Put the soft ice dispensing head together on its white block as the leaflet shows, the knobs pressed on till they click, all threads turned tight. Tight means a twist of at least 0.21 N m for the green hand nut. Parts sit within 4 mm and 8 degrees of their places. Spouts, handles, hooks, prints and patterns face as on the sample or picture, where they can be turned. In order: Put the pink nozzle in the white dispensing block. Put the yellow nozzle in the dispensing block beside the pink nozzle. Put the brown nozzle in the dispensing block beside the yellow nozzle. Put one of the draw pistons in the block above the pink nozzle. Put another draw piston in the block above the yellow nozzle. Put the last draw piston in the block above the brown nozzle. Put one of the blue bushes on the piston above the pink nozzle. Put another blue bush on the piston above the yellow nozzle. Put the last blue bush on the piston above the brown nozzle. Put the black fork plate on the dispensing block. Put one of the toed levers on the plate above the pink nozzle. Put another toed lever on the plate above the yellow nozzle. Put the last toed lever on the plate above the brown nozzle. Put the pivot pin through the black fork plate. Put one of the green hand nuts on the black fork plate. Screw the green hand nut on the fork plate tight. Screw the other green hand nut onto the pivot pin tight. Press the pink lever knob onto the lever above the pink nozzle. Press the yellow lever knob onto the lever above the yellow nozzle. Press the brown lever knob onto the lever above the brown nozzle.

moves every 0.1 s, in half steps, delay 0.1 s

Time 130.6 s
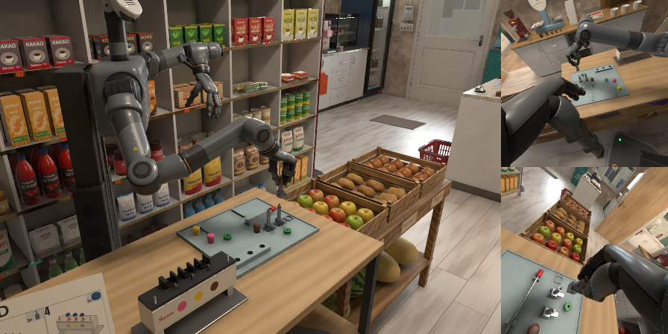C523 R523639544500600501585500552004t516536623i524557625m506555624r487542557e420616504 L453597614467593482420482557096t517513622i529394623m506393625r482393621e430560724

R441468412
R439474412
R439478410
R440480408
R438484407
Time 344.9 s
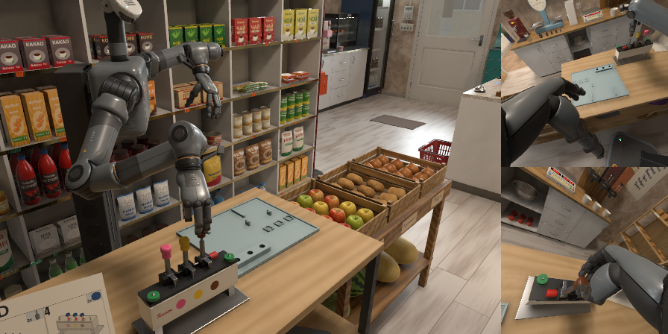C523 R470628458498600499525500403016t517531623i525563625m506563625r486543556e385619504 L453597614467593482420482557096t517513622i529394623m506393625r482393621e430559724

R500498502
R499498506498500502500
R501500506
hold
R500502500
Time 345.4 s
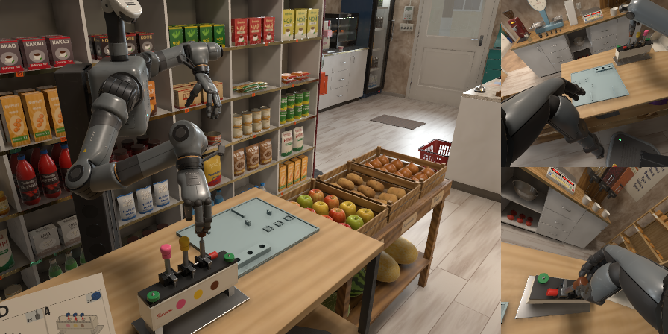C523 R470628459497600498525499403016t517531623i525563625m506563625r486543556e385619503 L453597614467593482420482557096t517513622i529394623m506393625r482393621e430559724

R500506500
R498510500
R498512500
R500512500
R500510500
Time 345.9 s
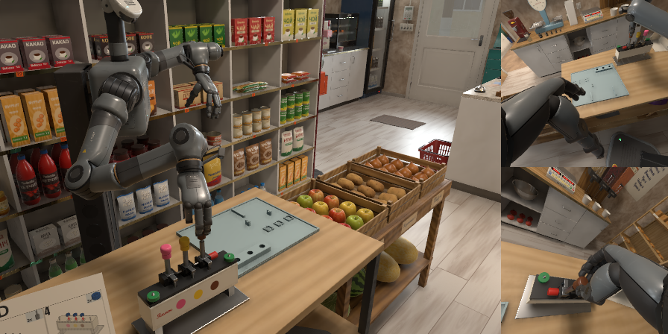C523 R470631459497600498525499403016t517531623i525563625m506563625r486543556e384619504 L453597614467593482420482557096t517513622i529394623m506393625r482393621e430559724

R500510500
R500510500
R500508500
hold
Rt505534484i498481492m500480490r500500501
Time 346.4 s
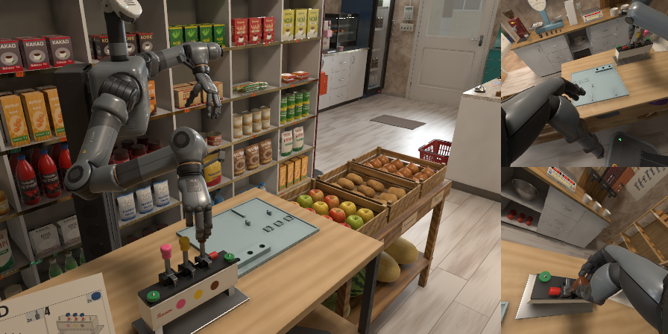C523 R470632459498600498525499403016t517531623i525563625m506563625r486543556e384620505 L453597614467593482420482557096t517513622i529394623m506393625r482393621e430559724

R500504500t506538482i498479492m500478489
Rt507542478i498477490m500476487
R498506500
R498512500m500477488
R500520500
R500526500e489500502
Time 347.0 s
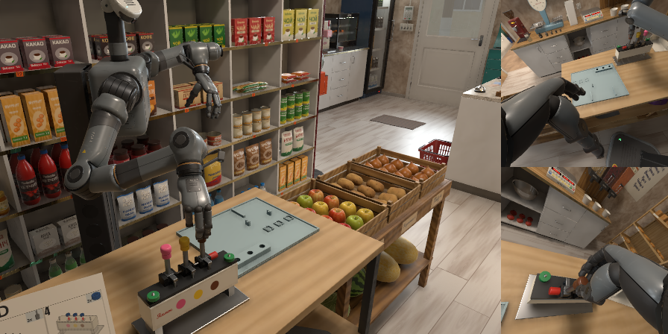C523 R470633459498600497525498403015t517531623i525563624m506563625r486543557e384620505 L453597615467593482420483557096t517513622i529394623m506393625r482393621e430559724

R500532498
R500538498
R500542498
R500544498
R500546498
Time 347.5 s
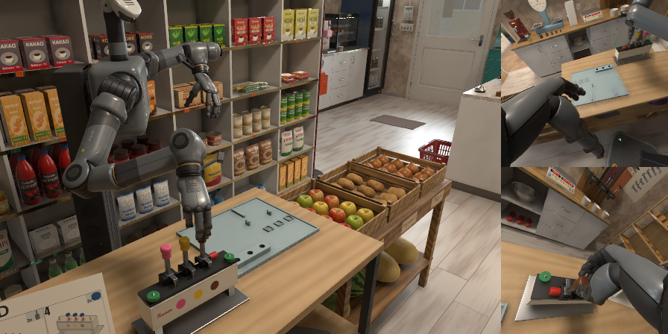C523 R470633459499600496525496403015t517531623i525563624m506563624r486543557e383620505 L452597615467593482420483557096t517513622i529394623m506393625r482393621e430559724

hold
R501542496
R501532496
R501522496
R500512498
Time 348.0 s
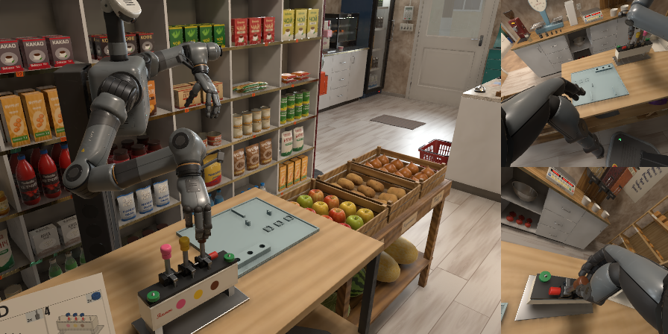C523 R470633459498600497525497403015t517531623i525563624m506563625r486543557e383620505 L453597615467593482420483557096t517513622i529394623m506393625r482393621e430559724

R500504498t503523492i499488496m500488495
R500496500t500501500i500499500m500499500
R500494500t500499500i500501500m500501500
R500494500i500502500m500501500
Rt500501499
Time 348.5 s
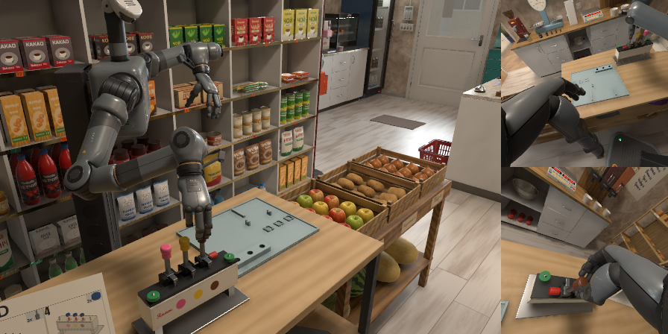C523 R470632459497600498525499403021t517528623i525566625m506565625r486543557e384620505 L453597614467593482420482557096t517513622i529394623m506393625r482393621e430559724

hold
hold
Rt500494500i501506500m500506499r500499502
Rt500491500i501510500m500509499r500499505
Ri501507500r500499505
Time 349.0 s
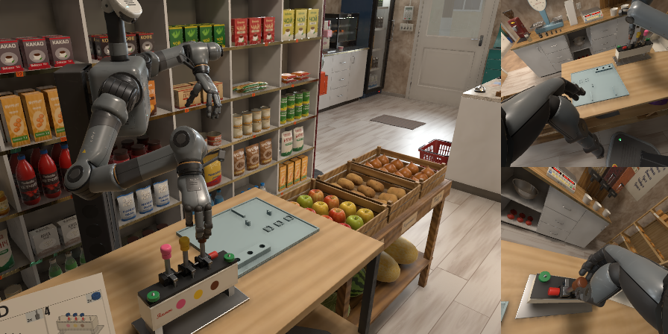C523 R470632459497600498525499403031t517523623i526572625m506570624r487542559e384619504 L453597614467593482420482557096t517513622i529394623m506393625r482393621e430559724

Rt500497500i500501500m500503500r500499505
R500488500i500499500r500499504
R498466500r500499504
R482448497r500499503
R453440489e479486494
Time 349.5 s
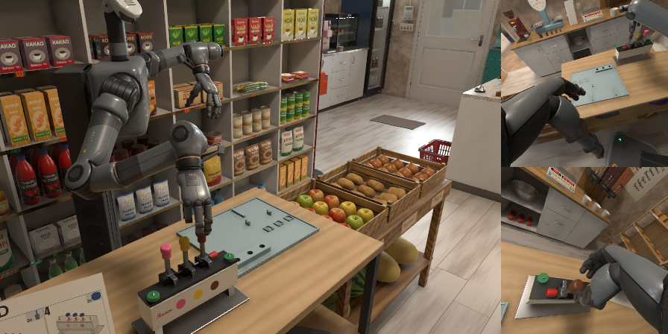C523 R469626459498600498525499403037t517520623i526573625m506573624r487541566e385618503 L453597614467593482420482557096t517513622i529394623m506393625r482393621e430559724

R428446485t500494500i501506500m500506500e459490503
R412462480t500488500i501511500m500512500e446498515
R410478480t500488500i501511500m500512500e443504524
R420490481e448506527
R437498487e459506525
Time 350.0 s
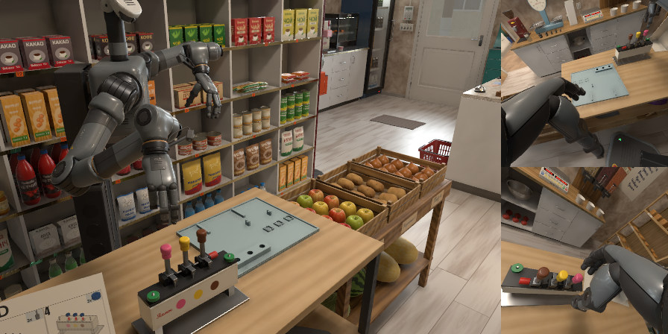C523 R447616454498600498525499403060t517508623i527585625m506585624r487540567e372618508 L453597614467593482420482557096t517513622i529394623m506393625r482393621e430559724

R457504490i500501500e470504519
R475504493
hold
R498502500
R500502500
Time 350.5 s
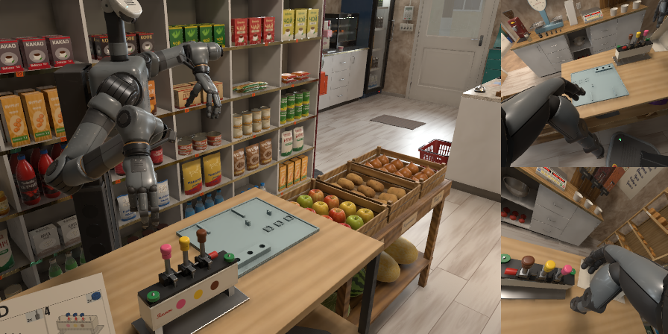C523 R441617453498600498525499403062t516507623i527586625m506586624r487540567e367618510 L453597614467593482420482557096t517513622i529394623m506393625r482393621e430559724

hold
hold
hold
hold
hold
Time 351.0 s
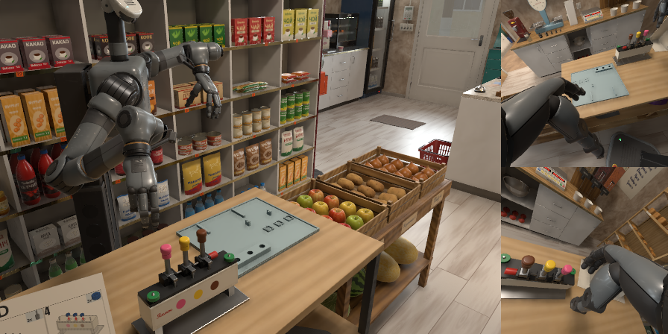C523 R441617453497600498525499403062t516507623i527586625m506586624r487540567e367618510 L453597614467593482420482557096t517513622i529394623m506393625r482393621e430559724

hold
hold
hold
hold
hold
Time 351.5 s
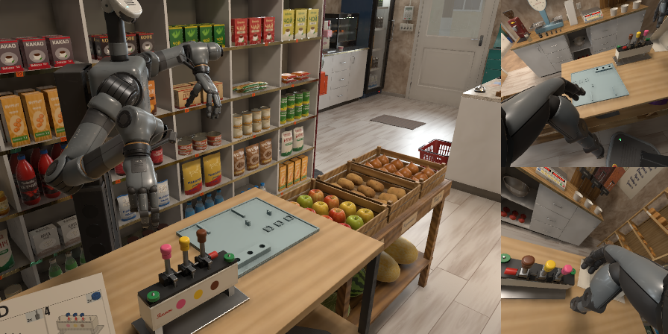C523 R441617453497600498525499403062t516507623i527586625m506586624r487540567e367618510 L453597614467593482420482557096t517513622i529394623m506393625r482393621e430559724

done
